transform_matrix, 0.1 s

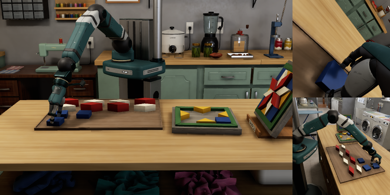R 721 209 34, 9 -15 -99, 87 50 1, 36, tips 15 11 125, 15 80 126, 6 44 70. Base. Camera 1538 1348 506, -76 -60 -27, -62 79 -1
matrix: -0.490 0.867 0.090 0.721 0.855 0.498 -0.146 0.209 -0.172 0.005 -0.985 0.034; gripper: 0.036; thumb: 0.015 0.011 0.125; index: 0.015 0.080 0.126; middle: 0.006 0.044 0.070
base: 0.000 0.000 0.000

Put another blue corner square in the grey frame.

matrix: -0.312 0.950 0.022 0.720 0.950 0.312 -0.023 0.208 -0.029 0.013 -0.999 0.034; gripper: 0.021; thumb: 0.015 0.015 0.125; index: 0.015 0.078 0.126; middle: 0.006 0.044 0.069
